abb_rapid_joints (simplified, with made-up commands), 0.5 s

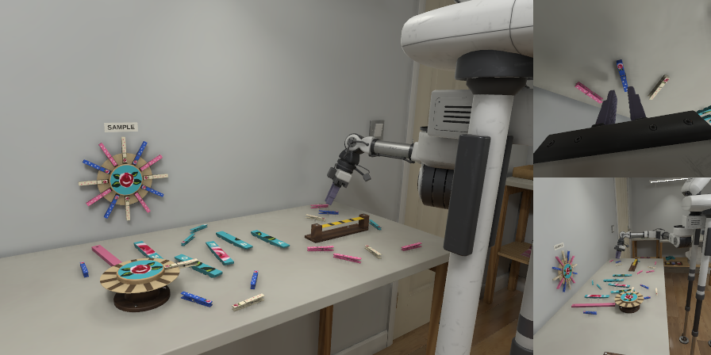R joints 71 90 -88 84 -76 75 137, 800 -212 50, 22 31 -93, -81 58 0, 20. Torso joints 627. Base. Camera -153 702 398, 81 -55 -20, -55 -83 2
MoveAbsJ [70.7,89.5,-88.1,84.0,-75.8,75.1,137.3], v10, fine, tool0;
g_MoveTo 20.3;
Set_torso [627.4];
Set_base [0.0,0.0,0.0];

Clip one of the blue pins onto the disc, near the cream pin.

MoveAbsJ [70.9,88.6,-89.3,85.6,-77.2,73.5,138.9], v40, fine, tool0;
g_MoveTo 16.3;
Set_torso [626.2];
Set_base [0.0,-0.1,0.0];
